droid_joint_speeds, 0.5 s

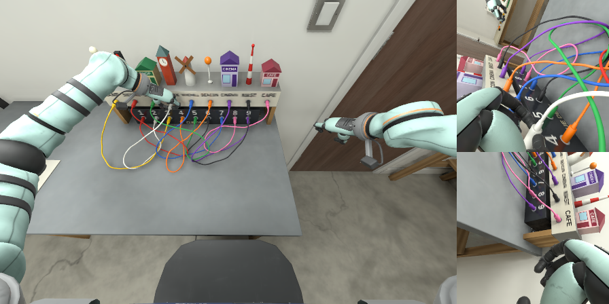R joints 67 101 -66 131 69 -45 26, 479 -315 128, 31 -30 -90, 69 72 0, 23, tips 13 15 90, 13 64 91, 5 37 62. L joints 66 56 -40 79 120 -78 -48, 622 213 117, 34 0 -94, -1 100 0, 3, tips 15 -26 90, 16 -47 91, 6 -38 52. Torso joints 196. Base. Head 0 46. Camera 167 0 503, 55 0 -83, 0 -100 0

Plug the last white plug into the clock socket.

[0.00, 0.00, 0.00, 0.00, 0.00, 0.00, 0.00, 0.72, 0.000, 0.000, 0.000, 0.000, 0.000, 0.000, 0.000, 0.000, 0.000, 0.03, -0.04, 0.00, -0.08, 0.00, -0.01, -0.03, 1.00, 0.001, -0.006, -0.003, 0.000, 0.004, -0.003, 0.000, 0.000, 0.000, 0.000, 0.000, 0.000, 0.000, 0.00, 0.00]
